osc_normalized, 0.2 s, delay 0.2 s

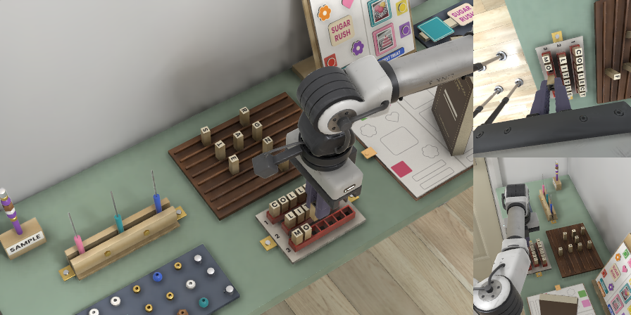R 652 74 833, 0 0 -100, 99 -17 0, 11. Camera 247 573 1769, 46 -40 -79, -67 -74 -2

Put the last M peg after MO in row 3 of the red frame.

[-0.002, 0.002, -0.013, 0.000, 0.000, 0.000, 0.88]
